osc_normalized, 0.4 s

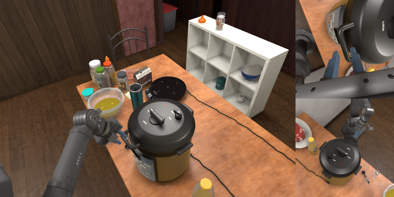R 255 186 396, 47 6 -88, 88 10 47, 28. Camera 149 -377 1115, 31 68 -67, 88 -47 -8

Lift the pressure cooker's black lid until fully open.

[0.074, 0.010, -0.144, 0.000, 0.000, 0.000, 0.50]
